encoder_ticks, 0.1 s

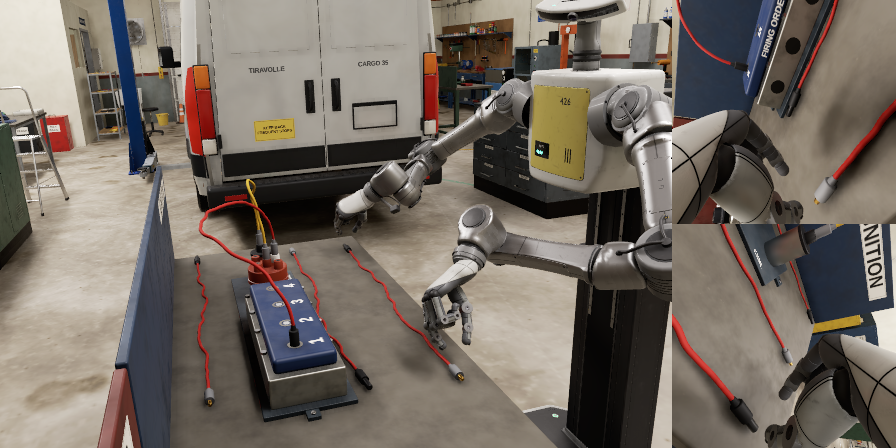R joints 26 56 -52 120 5 -93 49, 570 -382 73, -1 -57 -82, 100 -1 0, 18, tips 15 27 134, 17 75 136, 6 47 80, -11 43 71. L joints 30 54 -57 120 4 -96 52, 574 347 72, 1 57 -82, -100 0 -1, 18, tips 15 -27 134, 17 -75 135, 7 -47 80, -11 -43 71. Torso joints 830. Base. Camera 1011 1219 604, -23 -93 -29, -96 26 -5
2344,2687,1453,3410,2105,988,2605,18,15,27,134,17,75,136,6,47,80,-11,43,71,2389,2658,1397,3410,2098,954,2640,18,15,-27,134,17,-75,135,7,-47,80,-11,-43,71,830,0,0,2048

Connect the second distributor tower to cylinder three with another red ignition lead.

2337,2682,1446,3398,2091,1000,2608,17,15,27,134,16,75,136,6,47,80,-11,43,71,2385,2652,1390,3397,2089,959,2640,18,15,-27,134,16,-74,135,7,-47,80,-11,-43,71,830,0,0,2048
